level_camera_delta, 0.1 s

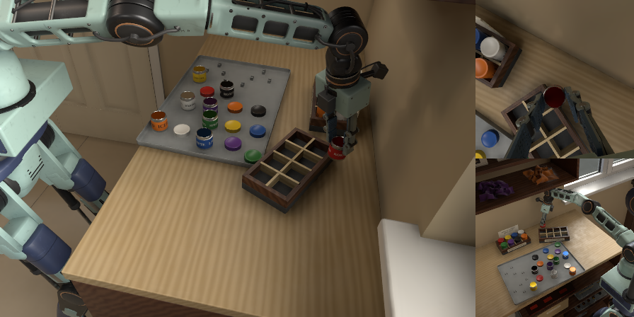R 252 532 632, 22 97 13, 53 -1 -85, 42. Base. Camera 637, 2 69 73, 100 -3 0

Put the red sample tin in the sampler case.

R497493502500504500490 B500500500
